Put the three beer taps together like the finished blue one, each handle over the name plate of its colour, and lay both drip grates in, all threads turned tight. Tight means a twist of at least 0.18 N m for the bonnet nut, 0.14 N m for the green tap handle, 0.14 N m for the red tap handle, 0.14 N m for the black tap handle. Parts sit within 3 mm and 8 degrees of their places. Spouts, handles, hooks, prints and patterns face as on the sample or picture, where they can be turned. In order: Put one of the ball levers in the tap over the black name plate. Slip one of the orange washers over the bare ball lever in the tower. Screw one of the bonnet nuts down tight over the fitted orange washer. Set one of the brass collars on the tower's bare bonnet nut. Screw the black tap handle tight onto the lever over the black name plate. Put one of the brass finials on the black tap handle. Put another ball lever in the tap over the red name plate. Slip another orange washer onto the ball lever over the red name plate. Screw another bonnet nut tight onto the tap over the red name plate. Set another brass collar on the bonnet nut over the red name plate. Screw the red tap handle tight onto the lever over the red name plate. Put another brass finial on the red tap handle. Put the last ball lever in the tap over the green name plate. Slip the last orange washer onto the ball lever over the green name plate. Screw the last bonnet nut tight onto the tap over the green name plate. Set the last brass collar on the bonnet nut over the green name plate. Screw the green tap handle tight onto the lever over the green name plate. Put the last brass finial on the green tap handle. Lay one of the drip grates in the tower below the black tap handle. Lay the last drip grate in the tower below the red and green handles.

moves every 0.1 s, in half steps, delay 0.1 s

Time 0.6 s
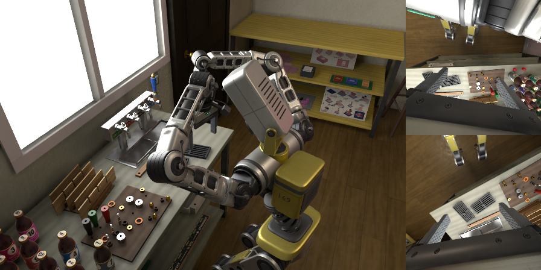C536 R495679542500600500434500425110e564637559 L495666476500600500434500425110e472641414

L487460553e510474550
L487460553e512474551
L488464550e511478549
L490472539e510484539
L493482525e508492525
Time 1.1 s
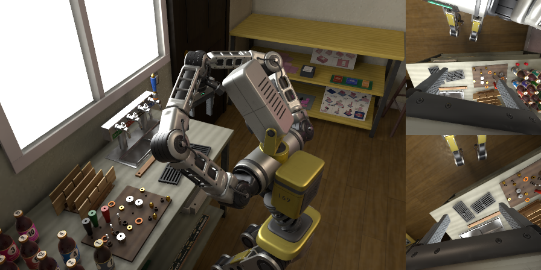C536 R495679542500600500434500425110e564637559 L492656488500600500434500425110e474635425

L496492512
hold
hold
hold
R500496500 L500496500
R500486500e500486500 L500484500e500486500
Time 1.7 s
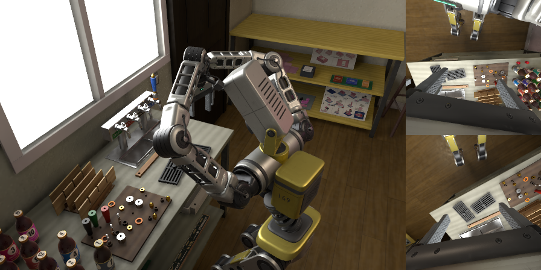C536 R495679542500600500434500425110e564637559 L491655491500600500434500425110e475634429

R500472500e500470500 L500472500e499470498
R500460500e500460500 L500460500e500460500
R500450500e499458498 L500450500e502458504
R500450500e499458498 L500450500e502456504
R500458500e500458500 L500458500e500458500
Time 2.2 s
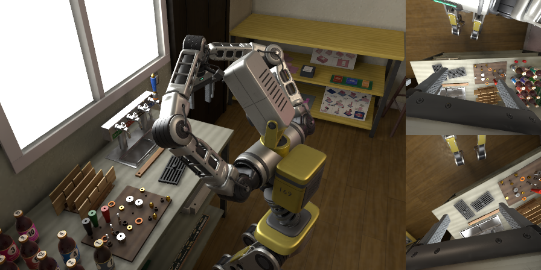C536 R495669542500600500434500425110e564630559 L491644491500600500434500425110e476626430

R500460500e500458500 L500460500e500458500
R500460500e500458500 L500460500e500458500
R500458500e500458500 L500458500e500458500
R500460500e500458500 L500460500e500458500
R500460500e500460500 L500460500e500458500
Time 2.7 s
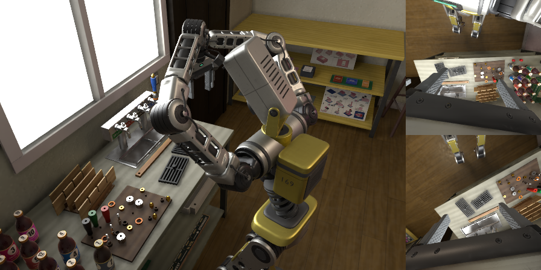C536 R495657542500600500434500425110e564618559 L491633491500600500434500425110e476614430

R500460500e500460500 L500460500e500460500
R500460500e500460500 L500460500e500460500
R500466500e501460502 L500466500e499460498
R500476500e502464504 L500476500e496466495
hold
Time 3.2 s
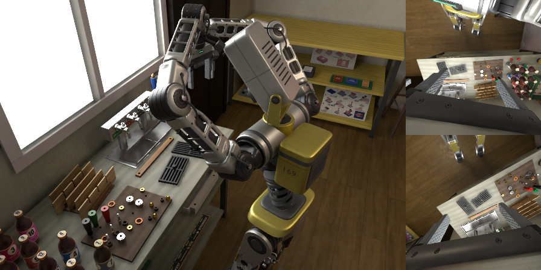C536 R495647542500600500434500425110e564605559 L491622491500600500434500425110e475601429

hold
hold
hold
hold
B500500501
B503500508
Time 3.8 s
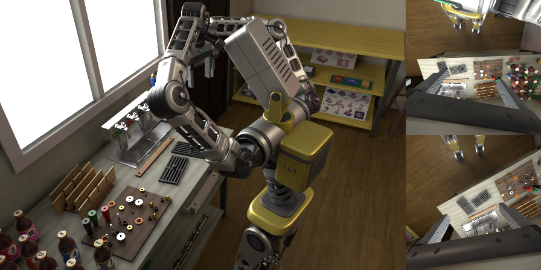C536 R495647542500600500434500425110e564604559 L491622490500600500434500425110e475601429

B508500521
B514500535
R496500500 L496500500 B519501548
B523501559
B525502567
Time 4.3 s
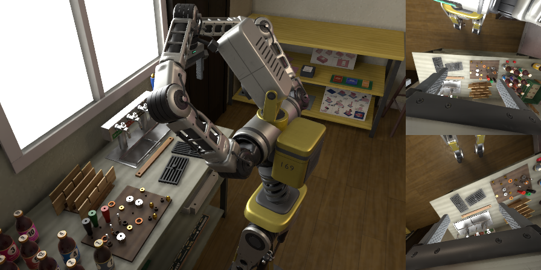C536 R479646535500600500446500416110e544604563 L482622484500600500446500416110e476601421

R499500498 L499500498 B527502571
R499500498 B527502571
B526502569
B524501563
B521501554
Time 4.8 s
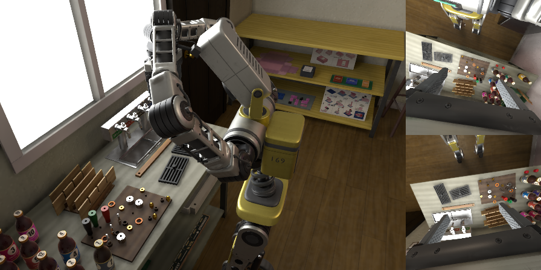C536 R455647520500600500467500405110e515604563 L470622471500600500467500405110e479601409

B516501543
B511501530
B505500515
R503498503 L502500504 B501500507
B500500511
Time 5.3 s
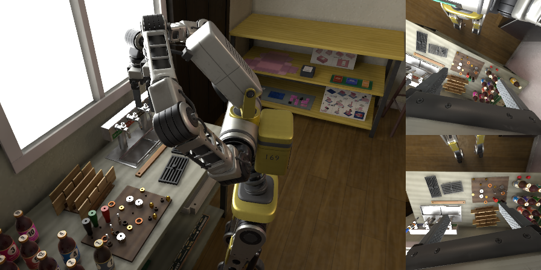C536 R444647510500600500479500402110e496604559 L466622463500600500479500402110e482601402

R501500502 B500500522
L498500496 B500500533
R498500496 B500500544
B500500553
B500500561
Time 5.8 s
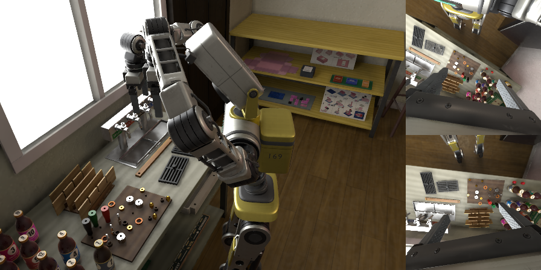C536 R442646499500600500491500400110e489604554 L469622455500600500491500400110e490601397

L501500497 B500500568
B500500573
R501500497 B500500576
B500500577
B500500578
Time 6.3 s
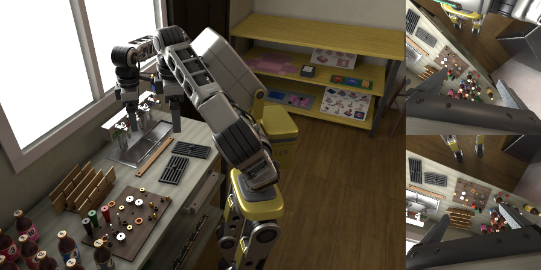C536 R441646471500600500518500402110e472604538 L479622436500600500518500402110e514601386

B500500576
B500500573
B500500568
B500500562
B500500554
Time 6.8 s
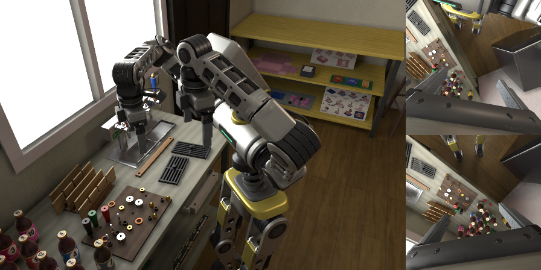C536 R448646444500600500544500410110e459604516 L494622421500600500544500410110e542601382

R499500503 B500500546
B500500536
B500500525
L498500501 B500500513
R498500501 L496500502
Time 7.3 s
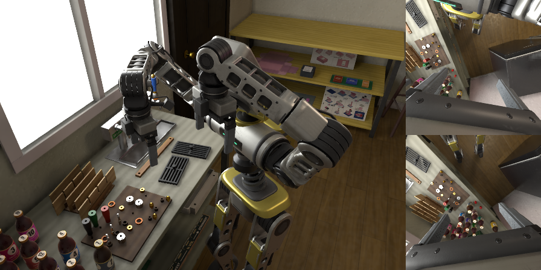C536 R455646431500600500556500417110e455604503 L503622415500600500556500417110e558601384

hold
hold
hold
hold
R495492504500502500500
R489486511500506500500
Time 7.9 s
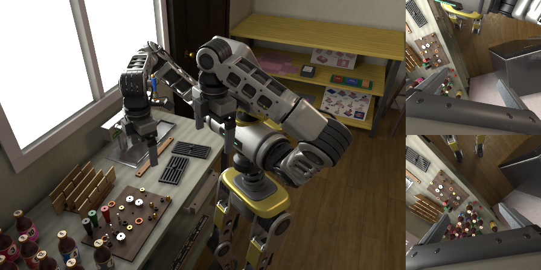C536 R454646431500600500556500417110e454604502 L503622415500600500556500417110e559601384

R481506516500518500500
R475534523500534500500
R466562529500550500500
R462580535500564500500e482506540
R459590536500570500500e485506538
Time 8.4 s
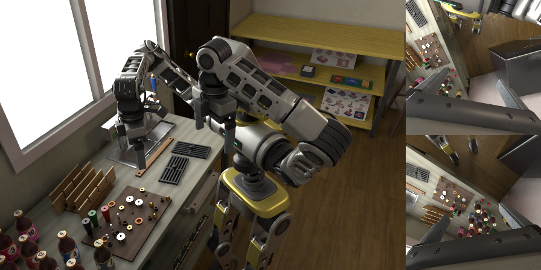C536 R448655437500600500528500404110e451605508 L503622415500600500556500417110e559601384

R459592536500572500460e484510535
R458594539500574500460e478518531
R458594539500576500460e459538532
R457596537500574500460e451554533
R459596536500574500470e455558531
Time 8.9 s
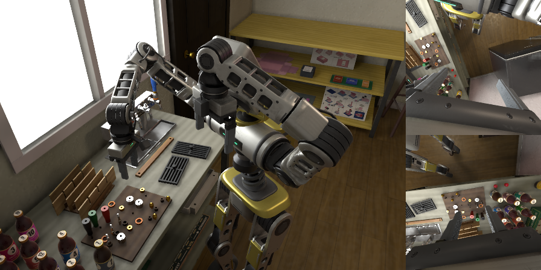C536 R436680447500600500460500408038e444611517 L503622415500600500556500417110e559601384

R459594536500576500500e455566531
R459592536500576500500e457570533
R458594539500574500500e463572532
R458596539501574502500e469572534
R459594536501574502500e475568528
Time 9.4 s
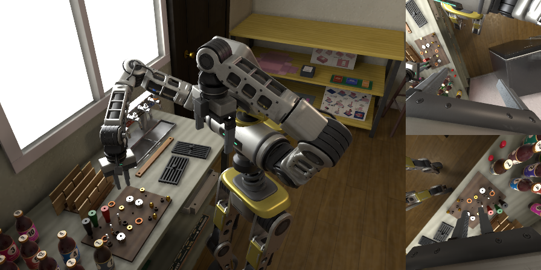C536 R424707458501600500410501456022e433629526 L503622415500600500556500417110e559601384

R459594536500574500500e481562523
R457594537498576501500e486562523
R457594537498576501500e489562520
R460594536500572500500e491556510
R463590532501568502500e494556511
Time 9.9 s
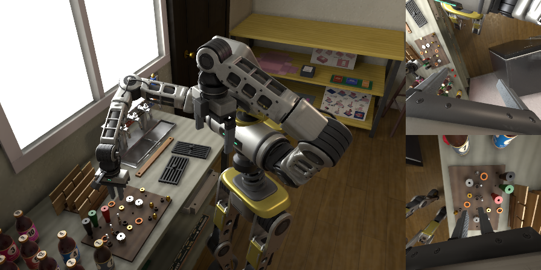C536 R413733468501600500403501525022e427647532 L503622415500600500556500417110e559601384

R470578527501560502500e496552506
R480566519500550500500e497538499
R489548509500530500500e498528494
R493530505500514500500
R498516501
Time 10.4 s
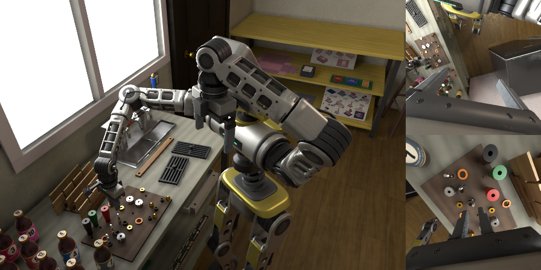C536 R407752474501600500424500565022e426660532 L503622415500600500556500417110e559601384

hold
R500500500
hold
R500500500
R503508501
R507518501
R505530502
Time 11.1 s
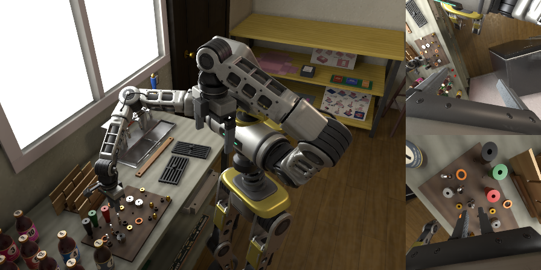C536 R407753474500600500424500565022e426660532 L503622415500600500556500417110e559601384

R503538501
R500546500
R499546498
R500536500
R500522500
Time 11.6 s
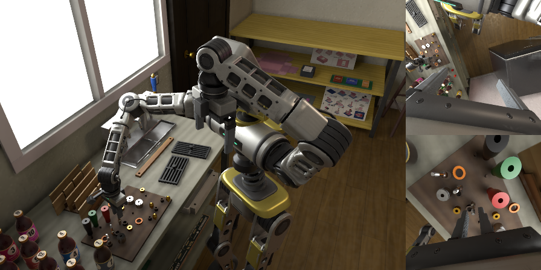C536 R408764474501600500424500565022e426666529 L503622415500600500556500417110e559601384

R500514500
R500508500
hold
R500500500
R500500500500500500478
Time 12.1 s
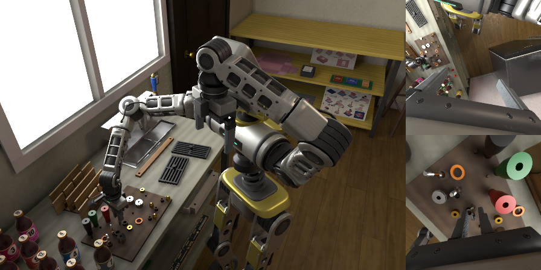C536 R408767474500600500424500565022e426668528 L503622415500600500556500417110e559601384

hold
hold
hold
hold
hold
R500484500
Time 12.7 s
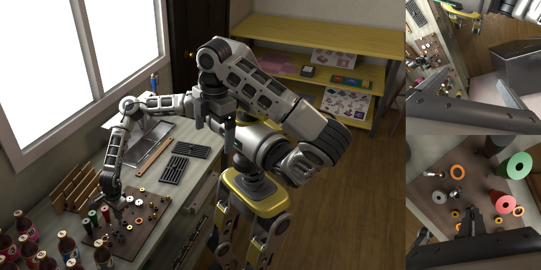C536 R408767474500600500424500565007e426668528 L503622415500600500556500417110e559601384

R500466504
R499448520498502501500
R504442542500504500500
R506444567500506500500
R506452588500508500500e527484599
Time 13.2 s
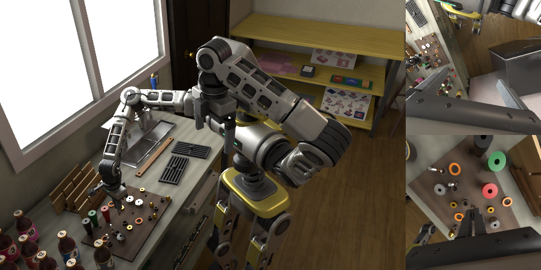C536 R408754482500600500426500567007e428661541 L503622415500600500556500417110e559601384

R507460601502510499500
R507466603502510499500
R508468600500508500500
R507468601500508500500
R507466603502508499500
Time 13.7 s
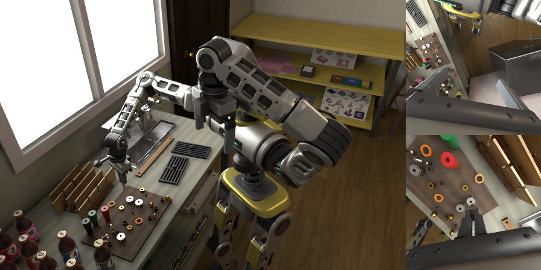C536 R410745507499600499431500573007e438660563 L503622415500600500556500417110e559601384

R507466603502508499500
R507468603500508500500
R507468603500510500500
R507468603502510499500
R507468601502508499500e576528538
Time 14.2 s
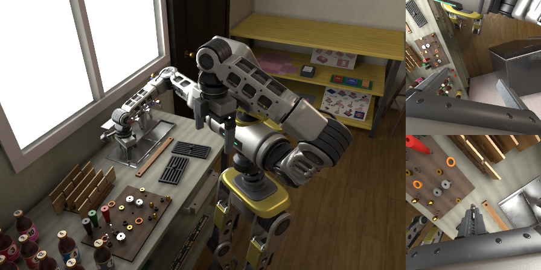C536 R412736536499600499438500578007e460664584 L503622415500600500556500417110e559601384

R507468601502508499500
R507468601500508500500
R507468603500508500500
R507466603502510499500
R507466603502510499500e538508508
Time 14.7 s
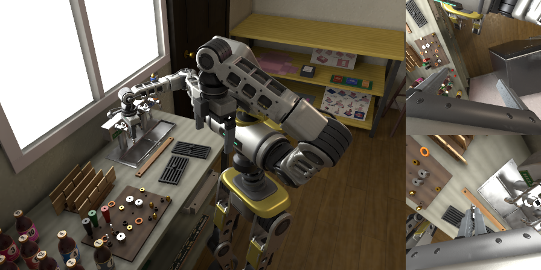C536 R414727564500600499444500583007e479669592 L503622415500600500556500417110e559601384

R507468603502508499500e533510506
R507468601500508500500e526504505
R507466601500510500500e519500503
R507466601502510499500e512496502
R507468603502508499500e498494501
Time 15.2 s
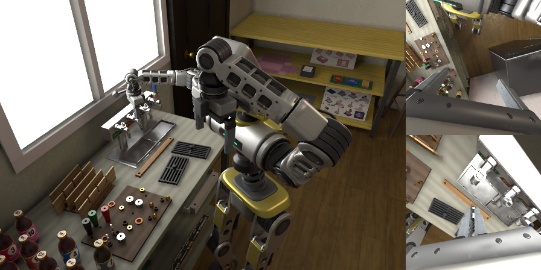C536 R416718592500600499451501587007e488671594 L503622415500600500556500417110e559601384

R507468603502508499500
R507468601503508501500
R506470599503508501500
R504472595502508499500
R503484583502506499500
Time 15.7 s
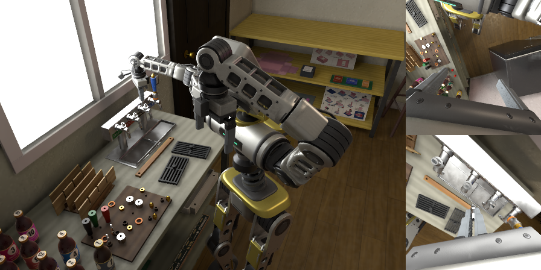C536 R418708622500600499459501591007e483666593 L503622415500600500556500417110e559601384

R503496566502506499500
R503508544
R501516523e490504496
R499512509e495508498
hold
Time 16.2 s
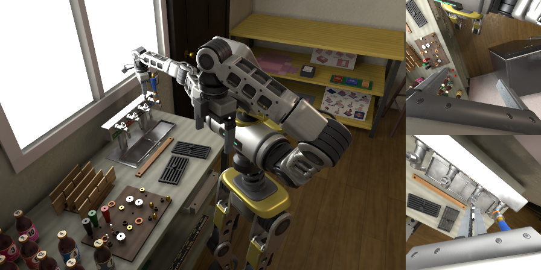C536 R419710633500600500462500592007e478664592 L503622415500600500556500417110e559601384

hold
hold
hold
R497504499
R495508498
R493510499
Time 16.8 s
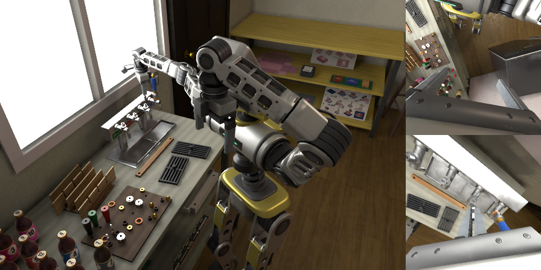C536 R419710633500600500462500592007e478665592 L503622415500600500556500417110e559601384

R496510500
R500510500
R502510499
R500510500
R500512500
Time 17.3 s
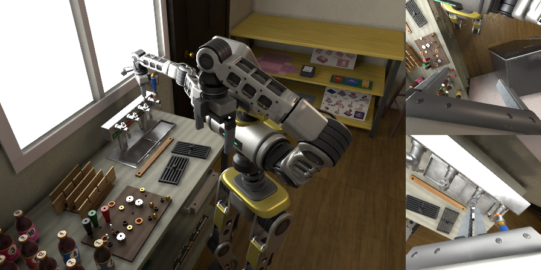C536 R418713632500600500462500592007e477665592 L503622415500600500556500417110e559601384

R500512500
R500510500
R500510500
R500510500
R500510500
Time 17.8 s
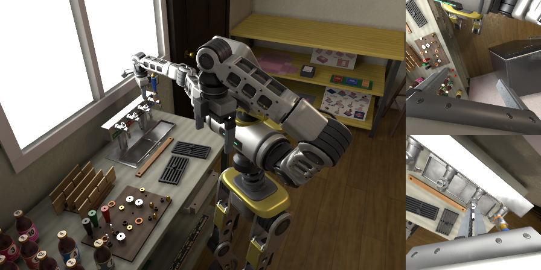C536 R418716632501600500462500592007e478666592 L503622415500600500556500417110e559601384

R500510500
R500510500
R500512500
R500510500
R498506501500500500515
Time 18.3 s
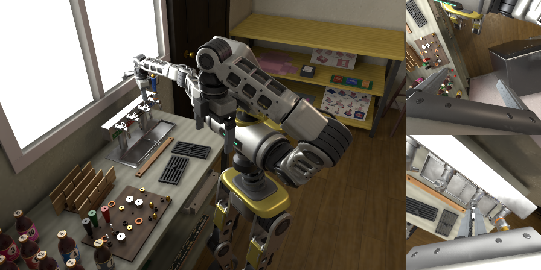C536 R418719632500600500462500592007e478667592 L503622415500600500556500417110e559601384

hold
hold
hold
hold
hold
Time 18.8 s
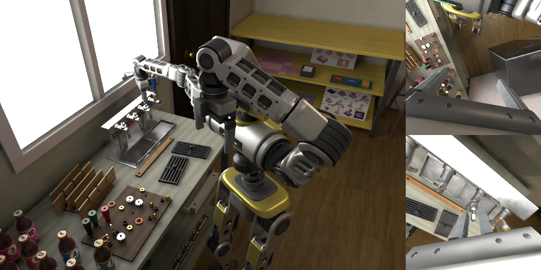C536 R418720632500600500461500592022e477667592 L503622415500600500556500417110e559601384

R502498499
R502484499
R500466500
R500452494
R500448485e509496501
R502464462500496500500
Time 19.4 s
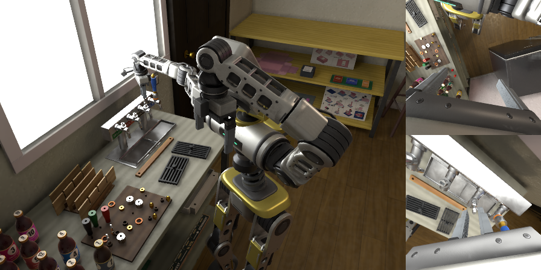C536 R418712631500600500461500592022e478665592 L503622415500600500556500417110e559601384

R502484436500490500500
R506504413500486500500
R506518398498486501523
R506526394498486501500
R506530392497484499500
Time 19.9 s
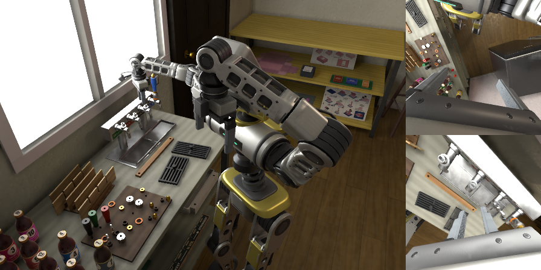C536 R419712608500600501451499587045e490668594 L503622415500600500556500417110e559601384

R506530392497484499500e515514500
R506530392498486501500e508516499
R505530390498484501500e502508499
R506530392497484499500e488502498
R506530392497484499500e480498498
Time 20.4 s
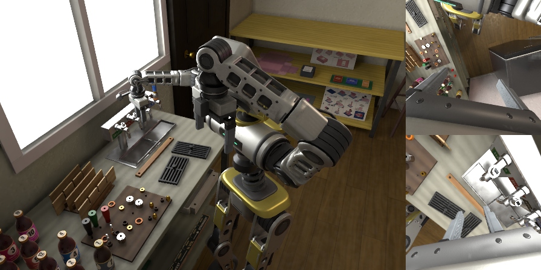C536 R421719581500600501440499580045e492670594 L503622415500600500556500417110e559601384

R506530392498484501500e472496496
R506530392500486500500e465500495
R506528392500486500500
R505528394498484501500
R506528394497484499500
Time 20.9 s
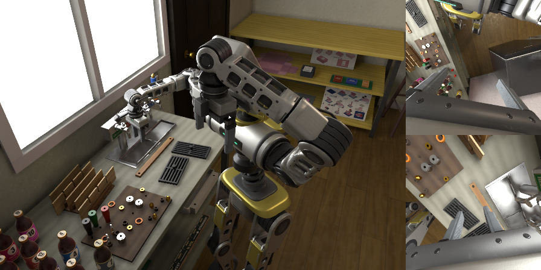C536 R423728549500600500428499569045e480668592 L503622415500600500556500417110e559601384

R506528394497484499500
R505528394500484500500
R505528394500486500500
R506528394498486501500
R506528394498484501500
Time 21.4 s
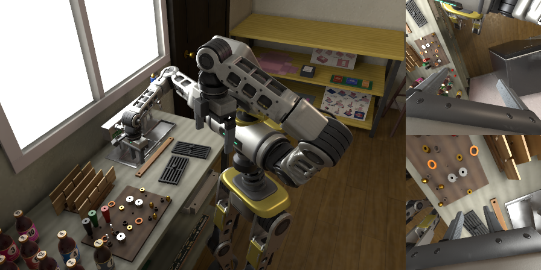C536 R424735522500600500419500559045e461663585 L503622415500600500556500417110e559601384

R506528394498484501500
R505528394498484501500e414482410 Le500502500
R505528394500484500500
R503528397500486500500
R506532403497486499500
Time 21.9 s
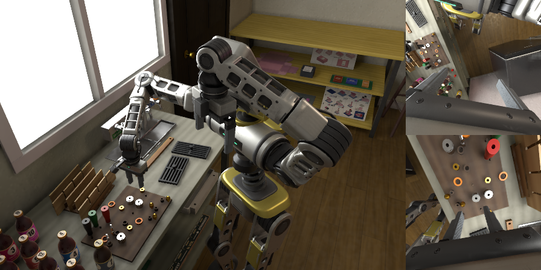C536 R426743494500600501411500546045e437659562 L503622415500600500556500417110e559601384

R504532419498488501500
R503534438498490501500
R502530462498494501500
R501524482
R500514494500498500500
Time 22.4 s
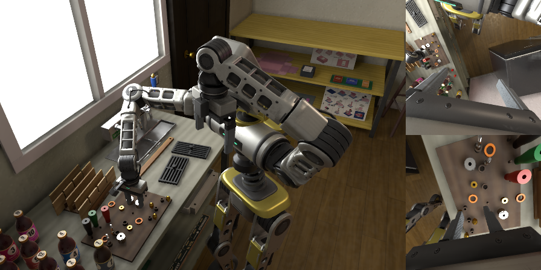C536 R427752476500600500408500539045e428662540 L503622415500600500556500417110e559601384

hold
hold
hold
R502510504
R504522505
R503534503
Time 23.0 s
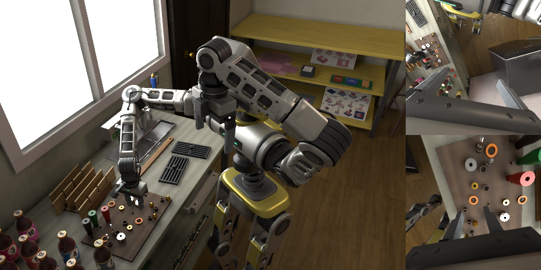C536 R427753476500600500407500538045e428663539 L503622415500600500556500417110e559601384

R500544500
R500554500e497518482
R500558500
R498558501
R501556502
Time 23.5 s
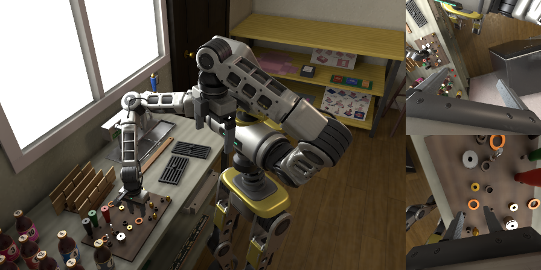C536 R427766476500600500407500538045e427669535 L503622415500600500556500417110e559601384

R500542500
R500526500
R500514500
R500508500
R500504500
